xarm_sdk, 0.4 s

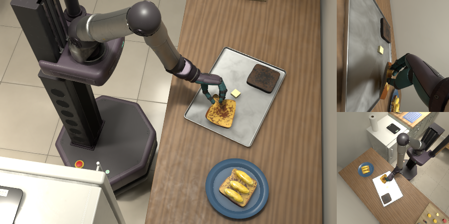R 561 5 895, 46 -45 -76, 81 57 14, 14, tips 15 28 125, 21 59 126, 4 55 125, -12 51 122, -28 53 109. Base. Camera 629 -867 2355, -14 46 -88, 96 27 -2
arm.set_servo_cartesian([561.4, 4.7, 895.2, 169.5, 39.0, 118.8])
arm.set_gripper_position(125)
arm.move_thumb(14.9, 28.1, 124.9)
arm.move_index(21.3, 59.4, 126.0)
arm.move_middle(4.2, 55.0, 125.4)
arm.move_ring(-12.5, 50.6, 121.7)
arm.move_little(-28.0, 52.5, 109.3)
base.move(0.0, 0.0, 0.0)

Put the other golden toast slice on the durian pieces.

arm.set_servo_cartesian([590.4, -26.4, 979.0, 174.4, 24.0, 121.3])
arm.set_gripper_position(2)
arm.move_thumb(14.7, 31.7, 123.8)
arm.move_index(21.3, 55.4, 125.0)
arm.move_middle(4.2, 55.1, 125.4)
arm.move_ring(-12.5, 50.2, 121.7)
arm.move_little(-27.9, 53.0, 109.3)
base.move(0.0, 0.2, 0.0)
